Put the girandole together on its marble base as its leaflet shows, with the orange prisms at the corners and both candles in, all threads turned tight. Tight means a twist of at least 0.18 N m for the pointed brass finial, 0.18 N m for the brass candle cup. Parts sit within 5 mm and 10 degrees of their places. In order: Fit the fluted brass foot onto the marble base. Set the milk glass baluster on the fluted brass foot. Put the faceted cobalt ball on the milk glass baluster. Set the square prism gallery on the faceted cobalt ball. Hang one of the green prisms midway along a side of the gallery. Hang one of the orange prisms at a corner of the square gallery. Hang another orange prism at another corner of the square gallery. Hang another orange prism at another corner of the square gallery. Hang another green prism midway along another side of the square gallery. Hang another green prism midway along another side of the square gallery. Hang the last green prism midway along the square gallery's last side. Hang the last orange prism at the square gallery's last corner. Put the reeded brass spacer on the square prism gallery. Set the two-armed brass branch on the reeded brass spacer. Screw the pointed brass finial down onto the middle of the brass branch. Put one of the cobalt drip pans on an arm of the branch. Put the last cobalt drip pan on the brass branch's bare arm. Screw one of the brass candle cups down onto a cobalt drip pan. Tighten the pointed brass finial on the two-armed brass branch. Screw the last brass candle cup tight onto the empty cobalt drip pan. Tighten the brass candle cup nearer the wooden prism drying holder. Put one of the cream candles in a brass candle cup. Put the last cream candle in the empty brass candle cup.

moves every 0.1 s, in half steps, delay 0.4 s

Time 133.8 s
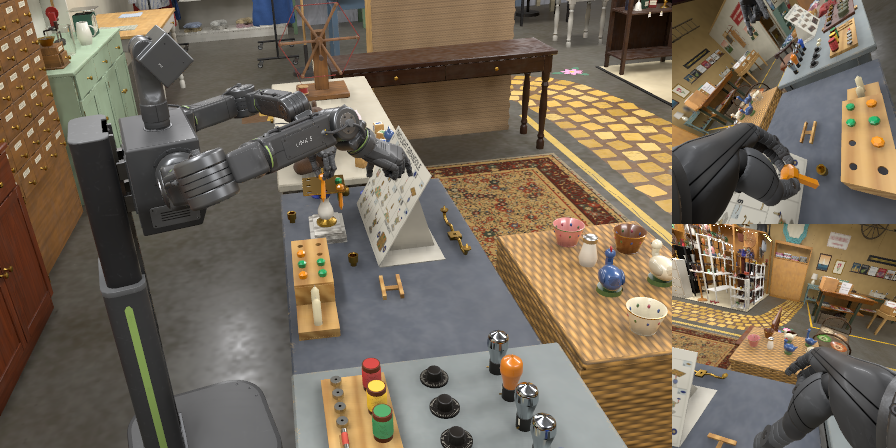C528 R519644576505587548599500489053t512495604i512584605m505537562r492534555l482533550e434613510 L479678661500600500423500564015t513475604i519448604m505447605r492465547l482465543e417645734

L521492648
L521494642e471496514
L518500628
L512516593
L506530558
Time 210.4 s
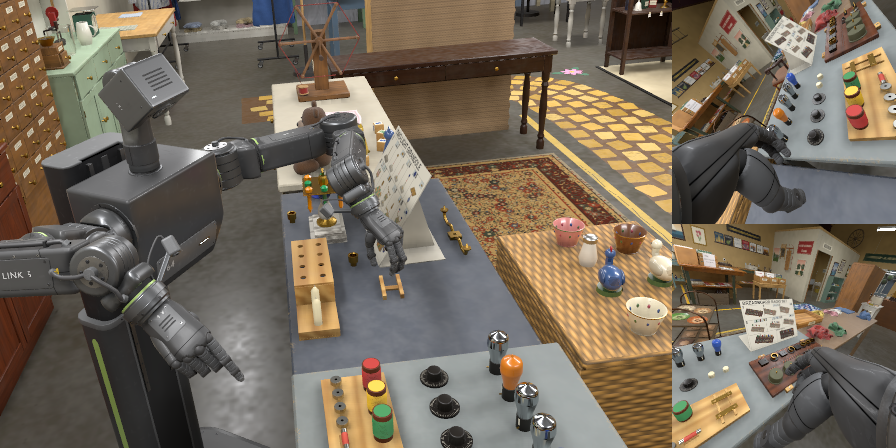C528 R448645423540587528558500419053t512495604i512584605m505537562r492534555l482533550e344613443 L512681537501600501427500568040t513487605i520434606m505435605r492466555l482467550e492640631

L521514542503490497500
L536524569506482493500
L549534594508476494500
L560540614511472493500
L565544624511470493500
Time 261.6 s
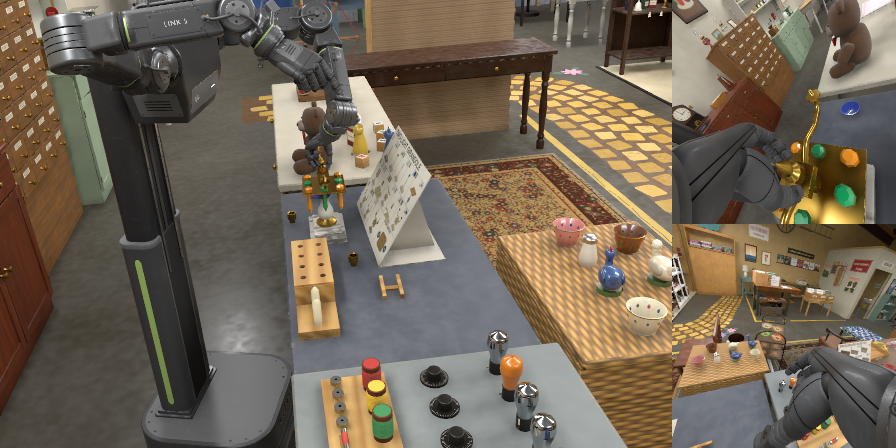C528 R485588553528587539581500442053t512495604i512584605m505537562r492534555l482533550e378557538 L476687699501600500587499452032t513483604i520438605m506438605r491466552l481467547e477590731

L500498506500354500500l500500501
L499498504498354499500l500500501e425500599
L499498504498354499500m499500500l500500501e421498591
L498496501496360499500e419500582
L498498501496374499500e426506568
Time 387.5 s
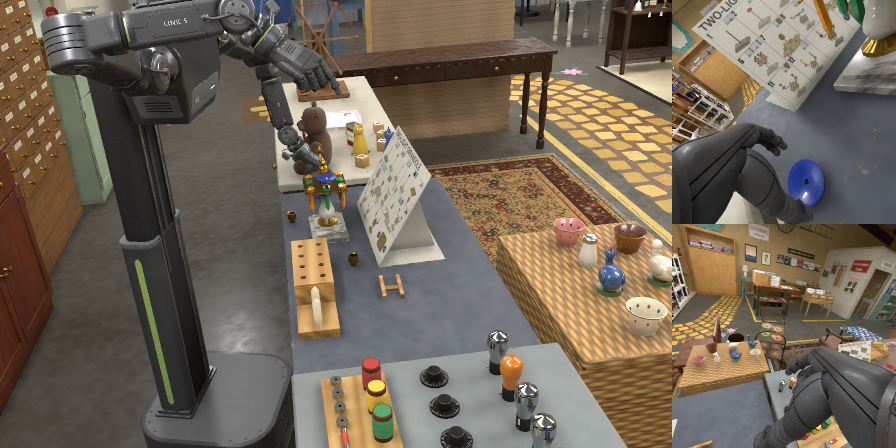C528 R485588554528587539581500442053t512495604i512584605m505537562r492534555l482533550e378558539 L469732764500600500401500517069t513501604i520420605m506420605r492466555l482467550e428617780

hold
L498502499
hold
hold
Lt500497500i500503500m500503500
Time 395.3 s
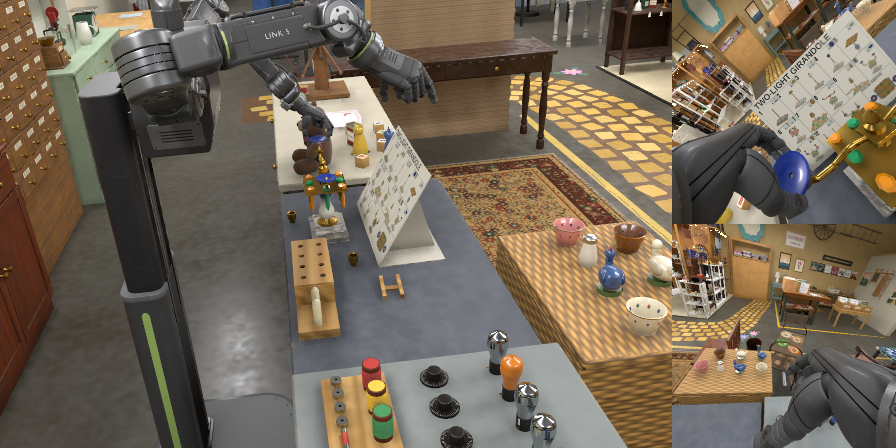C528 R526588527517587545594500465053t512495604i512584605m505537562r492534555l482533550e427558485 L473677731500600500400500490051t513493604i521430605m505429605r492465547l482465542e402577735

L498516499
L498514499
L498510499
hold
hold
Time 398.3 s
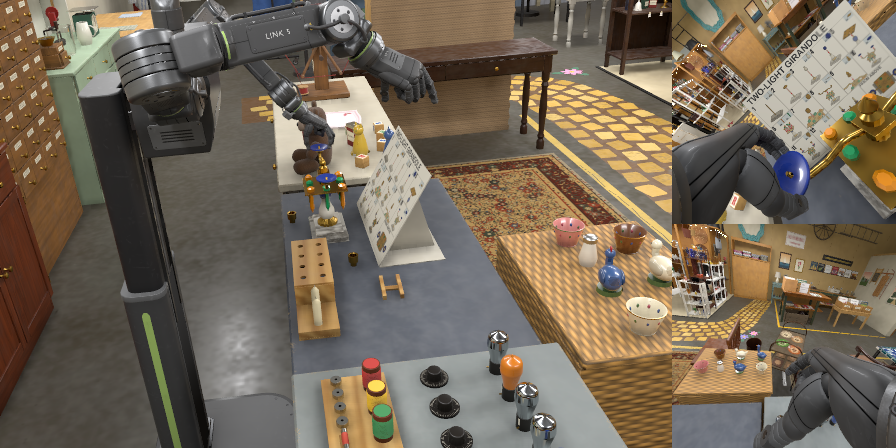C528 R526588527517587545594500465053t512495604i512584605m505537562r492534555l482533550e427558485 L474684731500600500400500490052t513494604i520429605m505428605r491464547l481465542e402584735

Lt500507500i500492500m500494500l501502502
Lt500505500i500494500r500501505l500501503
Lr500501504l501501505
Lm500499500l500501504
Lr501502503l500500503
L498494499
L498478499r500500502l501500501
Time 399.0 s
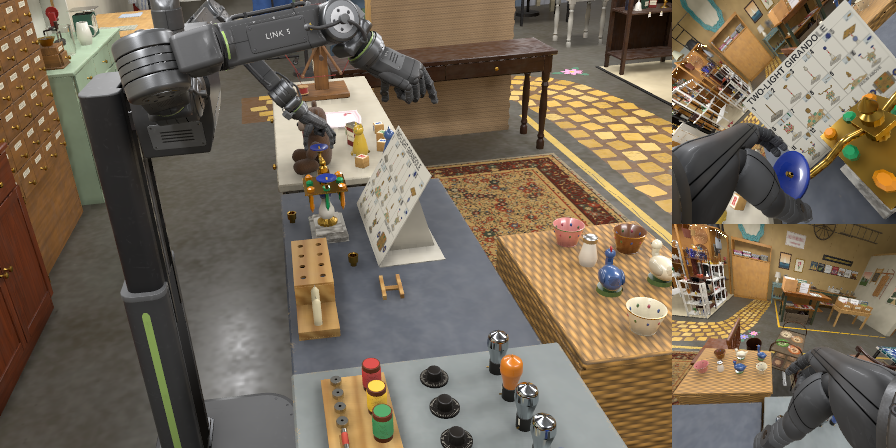C528 R526588527517587545594500465053t512495604i512584605m505537562r492534555l482533550e427558485 L474684731500600500400500490068t512501604i520421605m505421605r491465549l482466544e402584735

L497456495r500499502l501501502
L501436482
L507426462
L515438427
L523460396
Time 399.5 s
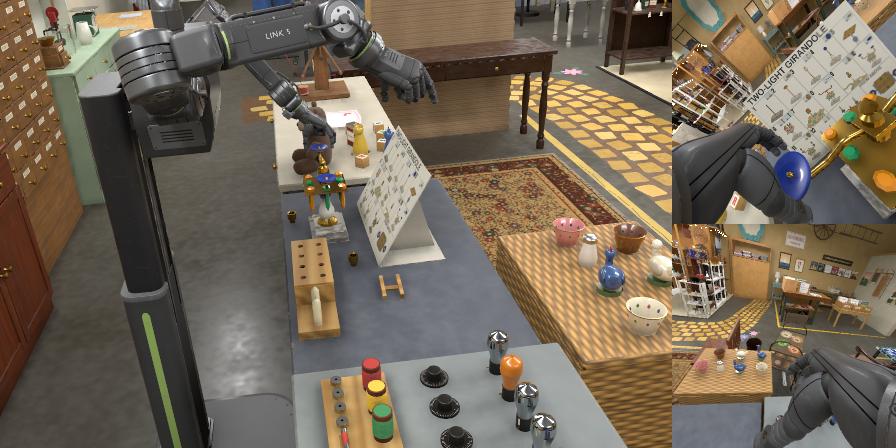C528 R526588527517587545594500465053t512495604i512584605m505537562r492534555l482533550e427558485 L474683731500600500400500490069t512502604i520420605m505420605r492467554l482466549e402583735

L529482373e517538507
L532494365
L530498363
L530498363
L528498362
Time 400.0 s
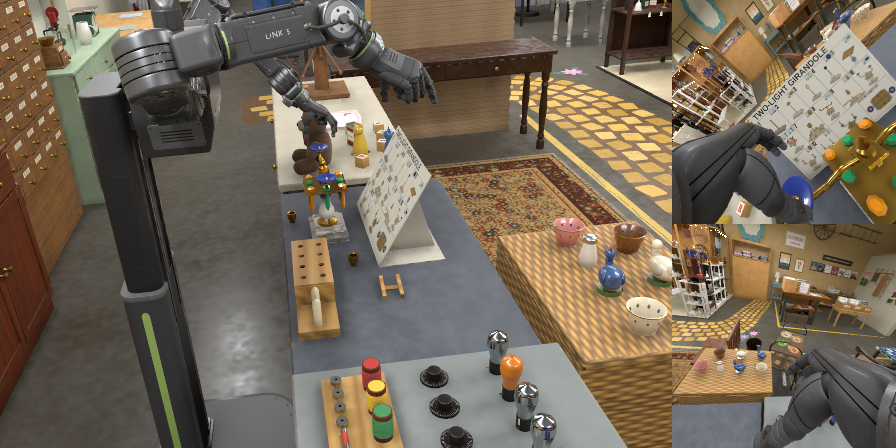C528 R526588527517587545594500465053t512495604i512584605m505537562r492534555l482533550e427558485 L476671721500600500400500490069t512502604i520420605m505420605r492466555l482467550e403574734

L530496363
L531496361
L534498358
L534508358
L533520360e594606415
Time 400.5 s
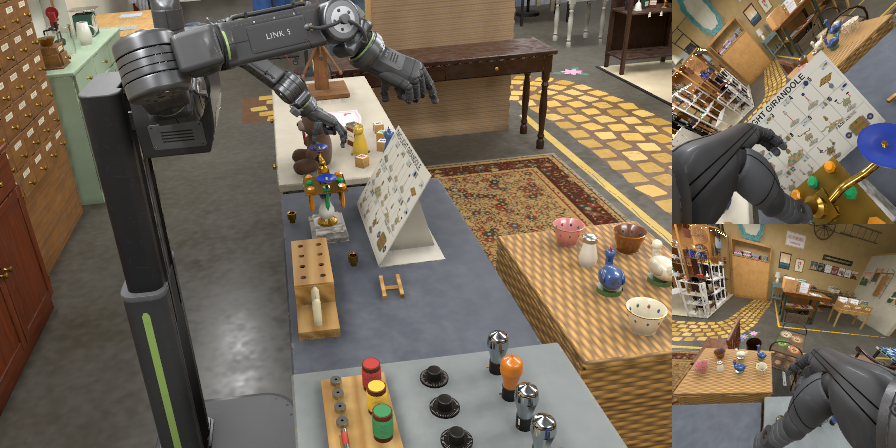C528 R526588527517587545594500465053t512495604i512584605m505537562r492534555l482533550e427558485 L483671695500600500401500490069t512502604i520420605m505420605r492466555l482467550e403600735

L530542371e593574425
L526566385e575560429
L522592406e546558428
L516610425
L510626447
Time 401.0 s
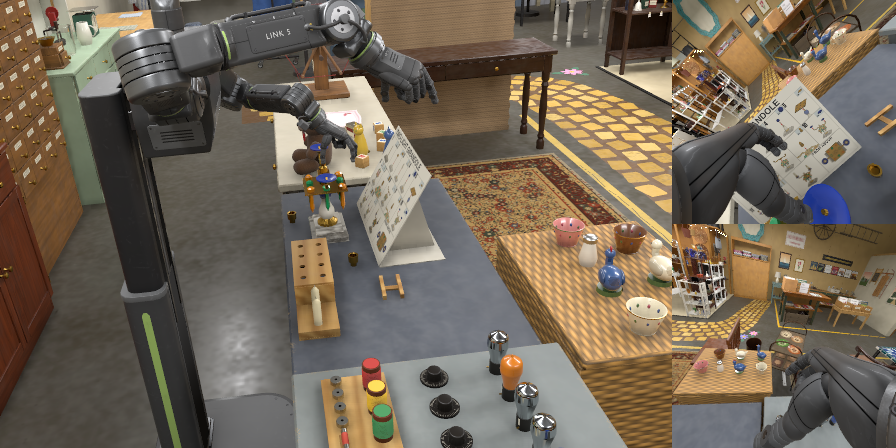C528 R526588527517588545594500465053t512495604i512584605m505537562r492534555l482533550e427557485 L490672667500600500401500490069t512502604i520420605m505420605r492466555l482467550e414635719

L504634464
L501640477
L499642489
L497636497e489528461
L495626503e494524465
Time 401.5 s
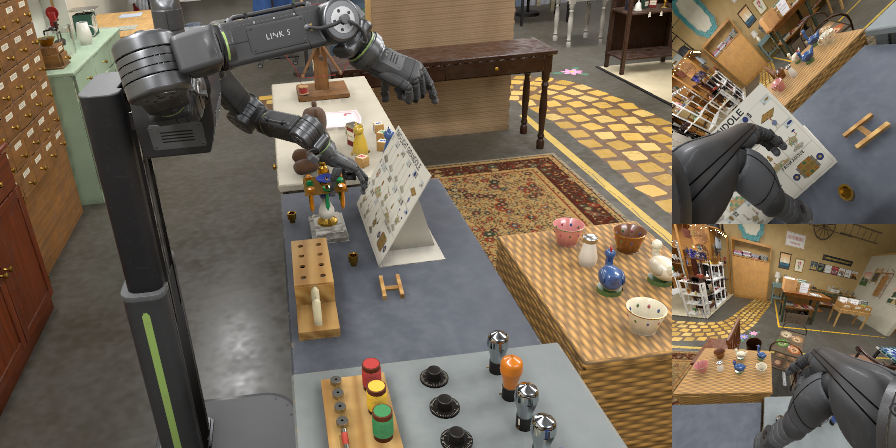C528 R526588527517587545594500465053t512495604i512584605m505537562r492534555l482533550e427558485 L495690648500600501400500490069t512502604i520420605m505420605r492466555l482467550e424647705

L494602505
L494576505
L494546507
hold
hold
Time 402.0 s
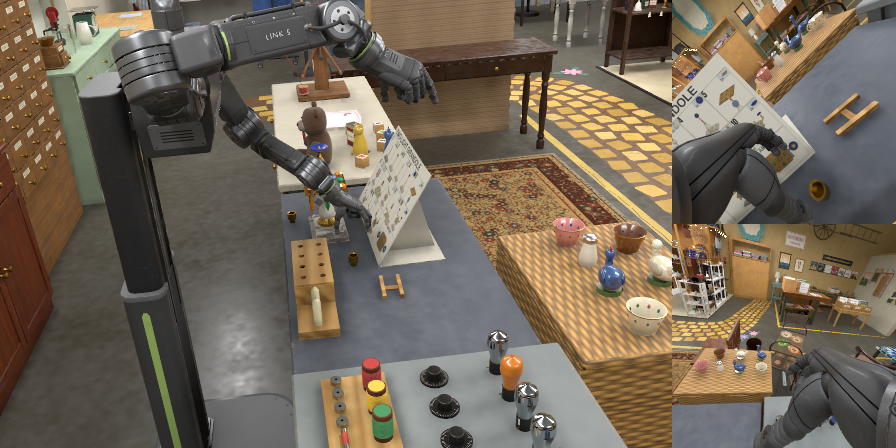C528 R526588527517587545594500465053t512495604i512584605m505537562r492534555l482533550e427558485 L496717645500600500400500490069t512502604i520420605m505420605r492466555l482467550e422654696

hold
hold
L499500502
L499504502t500497500i500503500m500502500
L499522504t500491500i500509500m500508500
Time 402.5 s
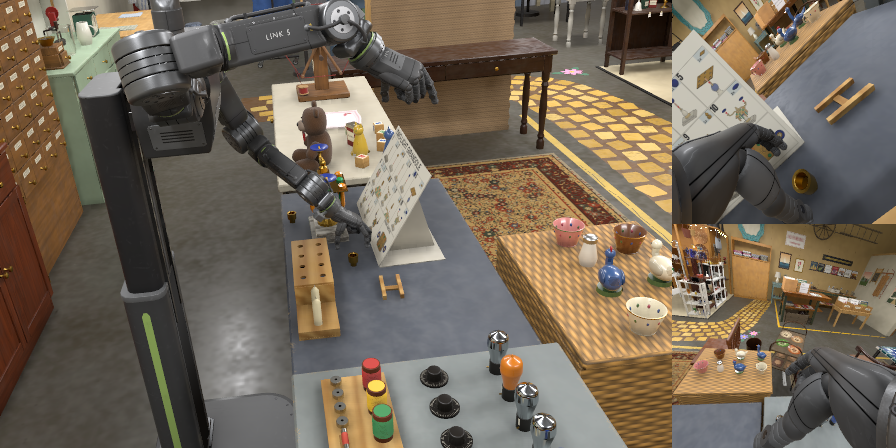C528 R526588527517587545594500465053t512495604i512584605m505537562r492534555l482533550e427558485 L496727645500600500400500490069t512502604i520420605m505420605r492466555l482467550e421656693

L499540504t500488500i500512500m500512500
L497552503t500488500i500511500m500512500
L497552503t500496500i500502500m500502500l500500499
L497538503i500501500m500501500
Lt500501500i500501500m500501500
Lt500494500i500505500m500506499r500500499
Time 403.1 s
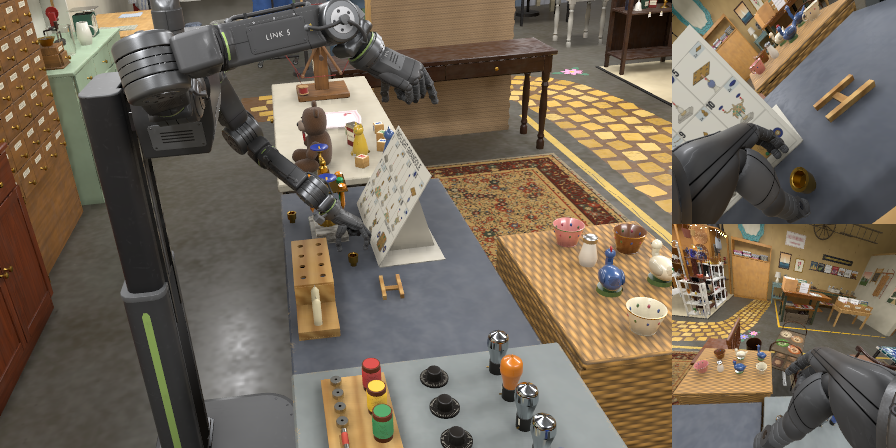C528 R526588527517587545594500465053t512495604i512584605m505537562r492534555l482533550e427558485 L496729645500600500400500490058t513496604i520426605m505425605r492466555l482467550e421657692

Lt500498500i500502500m500502500r499500500
Lt500496500i500502500m500502500
Lt500501500i500499500m500499500r500500501l500500501
hold
Lt500501500
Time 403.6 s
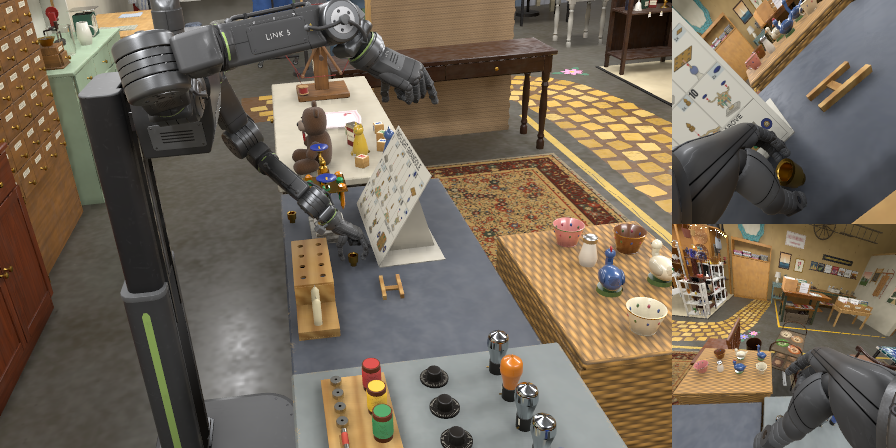C528 R526588527517587545594500465053t512495604i512584605m505537562r492534555l482533550e427558485 L496737646500600500400500490044t513490605i520433605m505432606r492466555l482467550e421658688

L499498502
hold
L499500504
L499500504
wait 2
Lt500497500i500503500m500503500
Lt500495500i500505500m500505500
Lt500495500i500505500
Lt500495500i500505500m500505500
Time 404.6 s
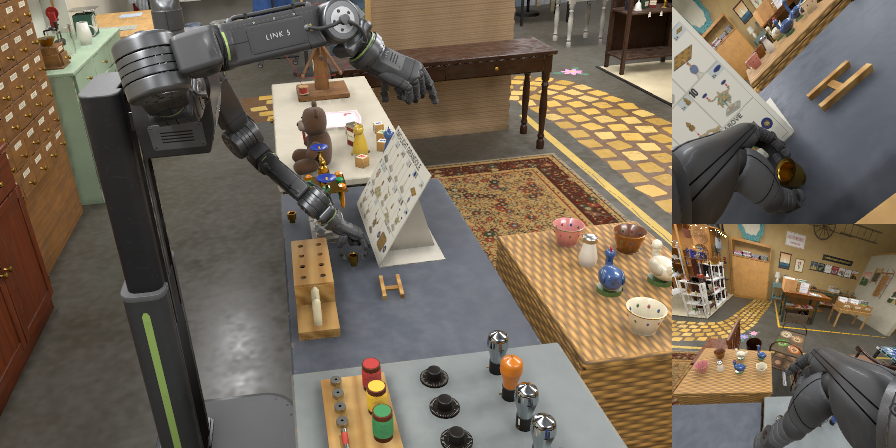C528 R526588527517587545594500465053t512495604i512584605m505537562r492534555l482533550e427558485 L496737646500600500400500490040t513487605i520434605m505434605r492466556l482467550e421658688

Lt500496500i500505500m500505500
Lt500496500i500505500m500505500
Lt500495500i500505500m500505500
Lt500501500i500501500m500505500
Lt500494499i500503499m500502499l500500499
Lt501485496i499507498m500505498r500500498l500500498
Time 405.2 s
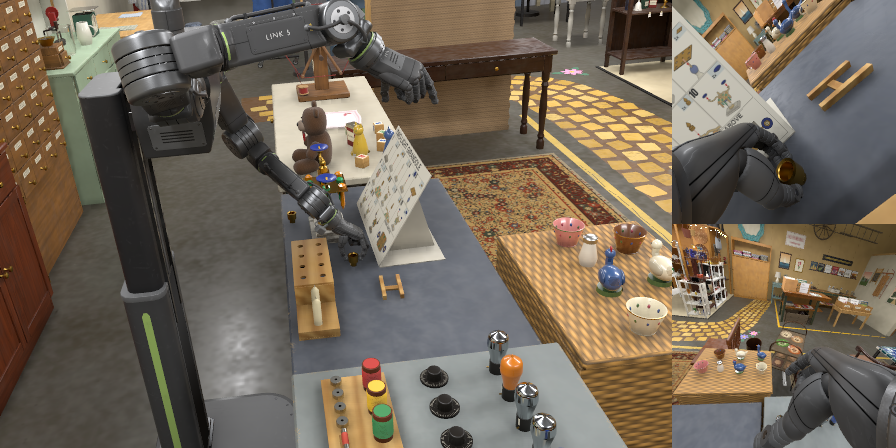C528 R526588527517587545594500465053t512495604i512584605m505537562r492534555l482533550e427558485 L496737646500600500400500490027t513481605i520441605m505441605r492466556l482467550e421658688

Lt502478493i499509497m500507496l501500498
Lt502483495i499507498m500506497r500500497l501500498
L498496501t502483495i499509497m499508497l501499498
L498478501i498510497r500500498l501500498
L498454501t502483495r500500498l500500498
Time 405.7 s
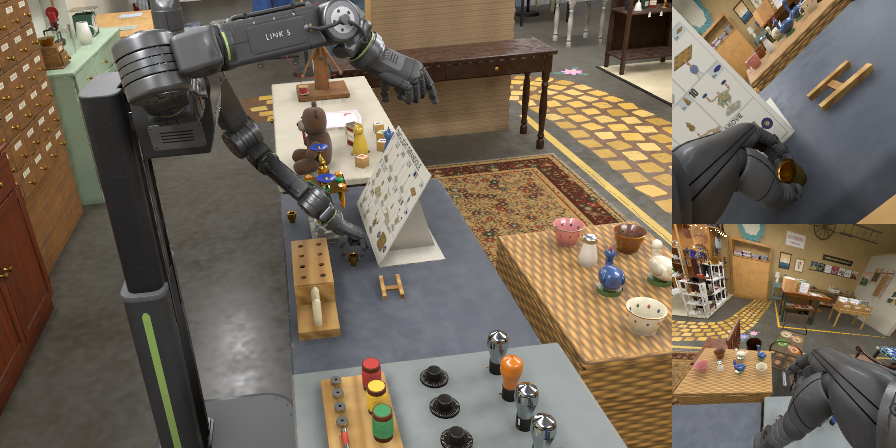C528 R526588527517587545594500465053t512495604i512584605m505537562r492534555l482533550e427558485 L496737646500600500400500490024t513481605i520444605m505444605r492466556l482467550e421658688

L499424502t502482495r500500498l500500498e501480538
L499398502i499511497r500500498l500500498
L499378502t502480494i499512497m500510497r500500498
L498366501t502477493i498513497m500510496r500500498l500499498
L496360501
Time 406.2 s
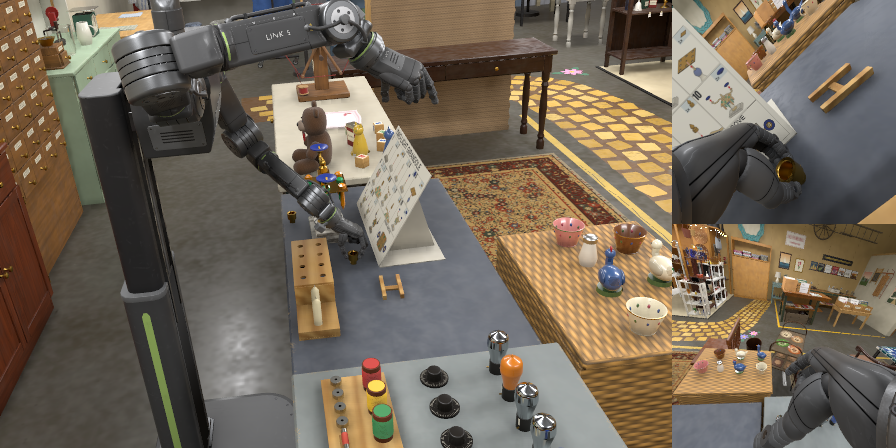C528 R526588527517587545594500465053t512495604i512584605m505537562r492534555l482533550e427558485 L496735646500600500400500490022t513478604i520444605m505444605r492466552l483467547e421658690

L495356503499504502500m500510496r500499499e516466544
L490356512499508502500l500499499e518458551
L483360522500514500500e515448561
L474366538500524500500r499499499
L463376554500534500500
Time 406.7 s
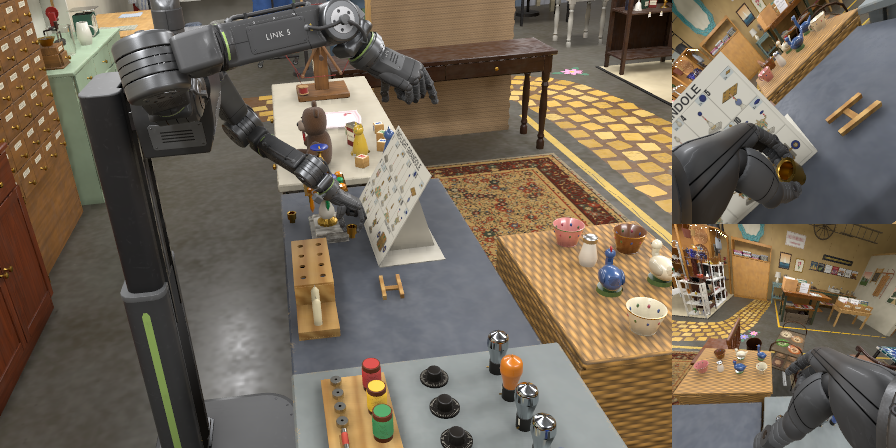C528 R526588527517587545594500465053t512495604i512584605m505537562r492534555l482533550e427558485 L496714646501600500400501490022t513478604i520444606m505445605r492467549l482467544e421653699

L451390573500546500500
L443404587501556502500
L440422591501560502500
L441438585499556502500
L456470562498542499500
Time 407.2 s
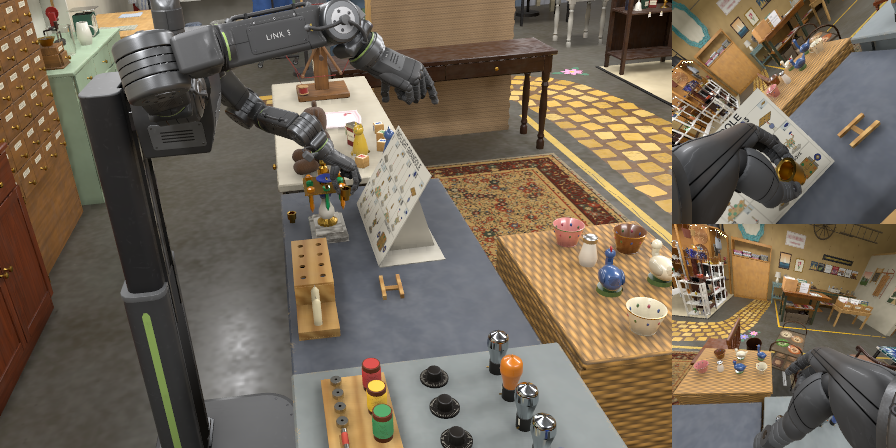C528 R526588527517587546594500465053t512495604i512584605m505537562r492534555l482533550e427558485 L494686650501600500400501499022t513478605i520444606m505445605r492465548l482465543e422642712

L474500538
L488514519500512500500
hold
hold
hold
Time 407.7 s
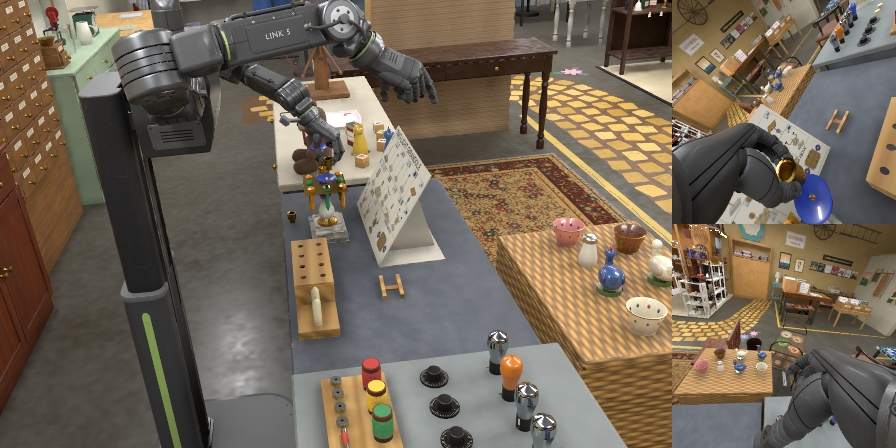C528 R526588527517587545594500465053t512495604i512584605m505537562r492534555l482533550e427558485 L483670666500600501406500534022t513478605i520444606m505445605r491465548l482465543e411614731

hold
hold
hold
L496512499
L494524498
L494532498
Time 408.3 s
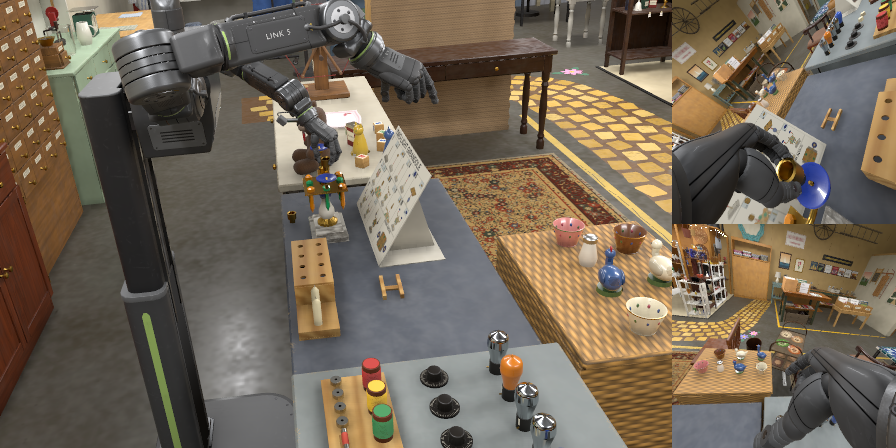C528 R526588527517587545594500465053t512495604i512584605m505537562r492534555l482533550e427558485 L481672669500600501409500542022t513478605i520444606m505445605r491465548l482465543e409610732

L494532500
L496526501
L496520501
L496514499
hold
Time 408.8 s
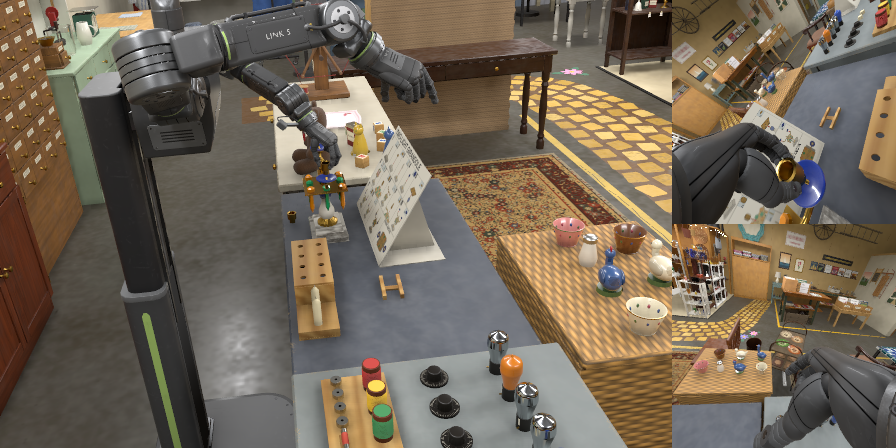C528 R526588527517587545594500465053t512495604i512584605m505537562r492534555l482533550e427558485 L480675669500600500409500542022t513478605i520444606m505445605r491465548l482465543e409612732

L496502499
hold
hold
L496502499499522502500
L496502499499548502500
L496502499499580502500
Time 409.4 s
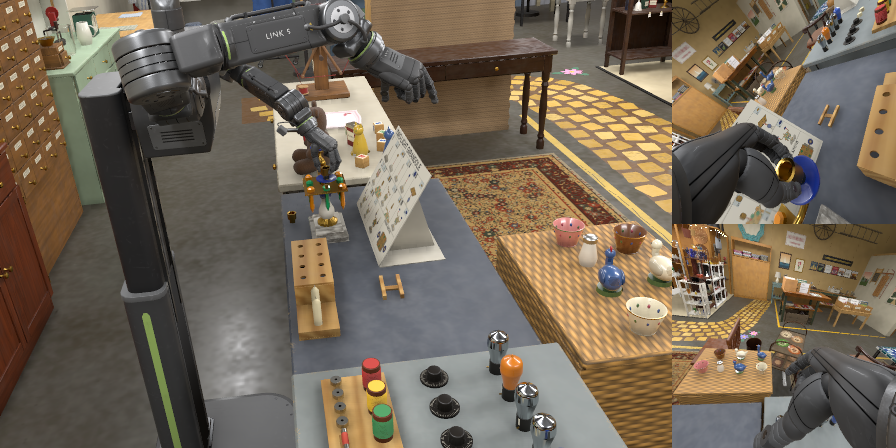C528 R526588527517587545594500465053t512495604i512584605m505537562r492534555l482533550e427558485 L480679669500600501409500542022t512478605i520444606m505445605r491465548l482465543e409614731

L496502499500604500500
L498502499500626500500
L498500499498640499500
L496500499496650501500e577538473
L497500497494654500500
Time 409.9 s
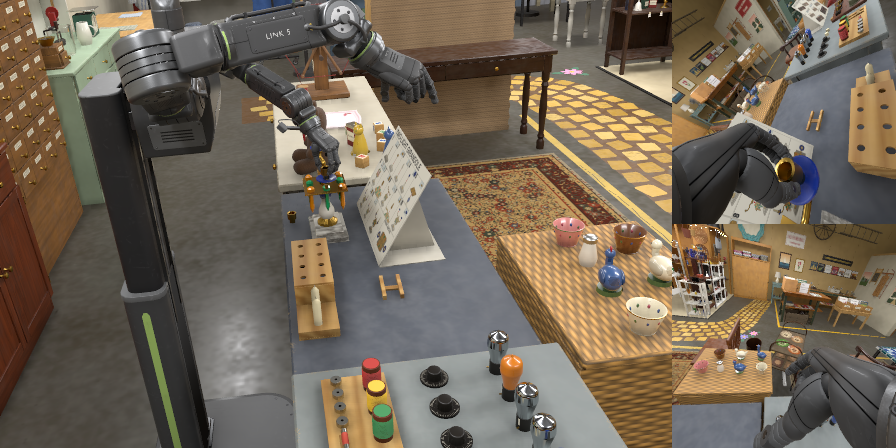C528 R526588527517587545594500465053t512495604i512584605m505537562r492534555l482533550e427558485 L480679669499600501424499565021t511478604i519444606m505444605r491465548l482465543e410612732

L497500497493656502500e611524458
L495500496495656503500e626494454
L495498496498650501500e641450454
L495498496499642502500e647414448
L496498499502638501500m500507498r500499499e646388437
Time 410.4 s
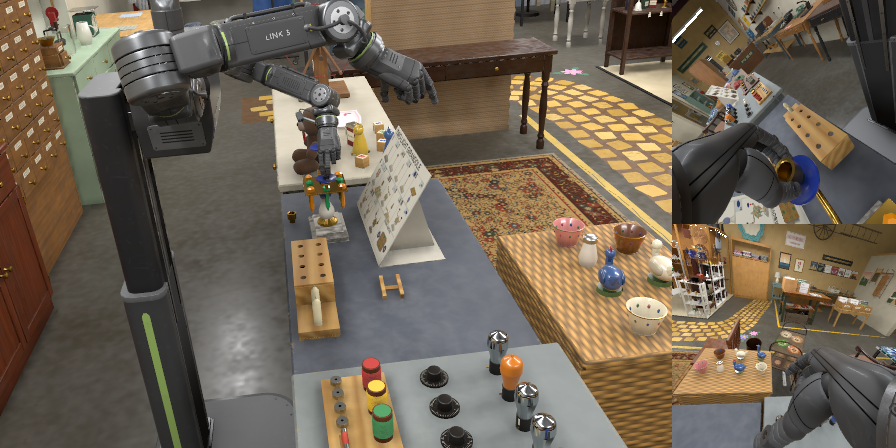C528 R526588527517587545594500465053t512495604i512584605m505537562r492534555l482533550e427558485 L480679669500600502498498600021t512478605i520444606m505445605r491465548l482465543e422616729

L497498503502640501500e641380419
L496498505504646501500m500504499e629384403
L498498506504650501500e612396396
L499498504504654501500t498475492i499511496e593408390
L499498504504654501500e576420393
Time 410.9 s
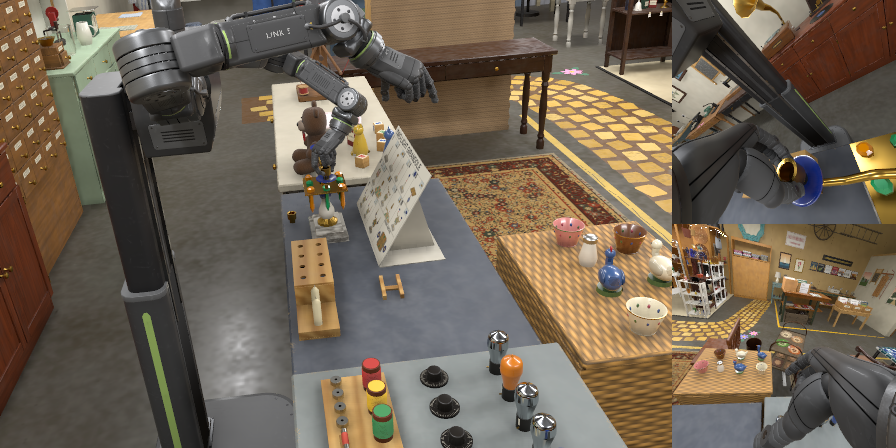C528 R526588528517588545594500465053t512495604i512584605m505537562r492534555l482533550e427558485 L480679668501600499589500546021t515481605i519446605m505448604r491465547l482465543e447607720

L499498504504648501500t497476491m500507497e558430403
L497498503502634501500e542436414
L497498503501606502500t499478492i498514495m500509496
L497498503501568502500
hold
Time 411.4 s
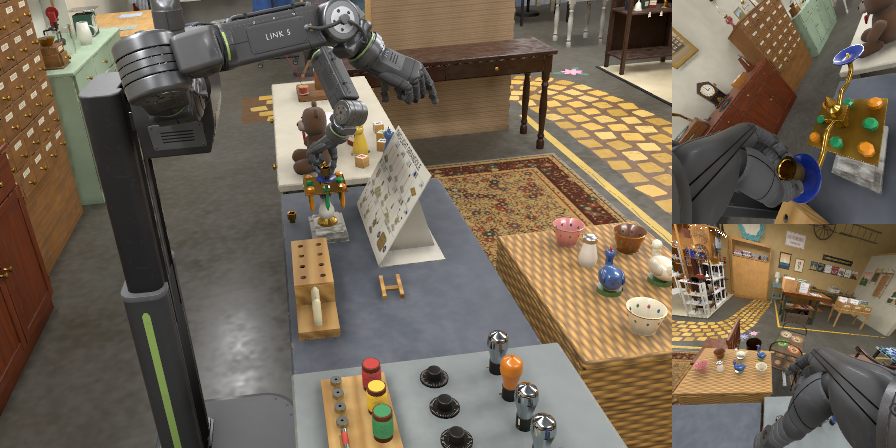C528 R526588527517587545594500465053t512495604i512584605m505537562r492534555l482533550e427558485 L480679669501600500586499448021t514478605i521444606m505445605r491464547l482465543e468587702

L498498501
L498498501500506500500
hold
hold
L496498501500496500500t502486496i498508498m500506498
